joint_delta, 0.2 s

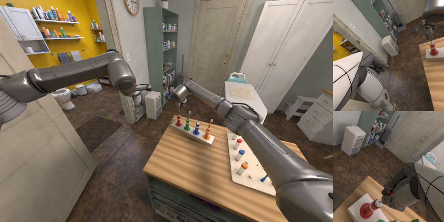R joints 72 32 -50 56 -143 75 -123, 843 -166 178, 4 -2 -100, 93 -38 4, 2, tips 17 42 134, 26 58 135, 7 62 135, -11 46 60. L joints 89 53 -65 101 -113 84 -113, 638 93 337, 0 0 -100, -100 0 0, 104, tips 9 10 133, 25 -112 135, 6 -113 135, -11 -113 131. Torso joints 786. Base. Camera 146 -7 662, 82 -7 -57, -8 -100 0

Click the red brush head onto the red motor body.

R499501500502500499501498t498513496i499496498m499491496r500499501 B500500500
